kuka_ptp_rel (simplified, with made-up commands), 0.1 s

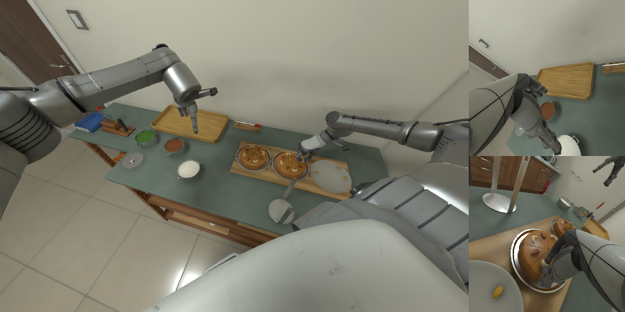R joints -6 83 -19 93 123 -55 -84, 398 -577 858, -1 1 -100, 40 92 0, 0, tips 18 40 122, 19 62 123, 7 49 68, -11 46 61. L joints 90 20 -71 76 -125 81 -104, 663 -121 1089, 0 0 -100, -100 0 0, 104, tips 9 10 133, 25 -112 135, 7 -113 135, -11 -113 131. Torso joints 810. Base. Camera 123 -39 1503, 56 -29 -78, -46 -89 0

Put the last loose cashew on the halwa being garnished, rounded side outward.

R: PTP_REL {A1 0.03, A2 -0.15, A3 -0.07, A4 -0.04, A5 -0.13, A6 0.13, A7 0.12}
R: SET_thumb({thumb_x 0.0, thumb_y -1.6, thumb_z 0.7})
R: SET_index({index_x 0.4, index_y 2.7, index_z 1.6})
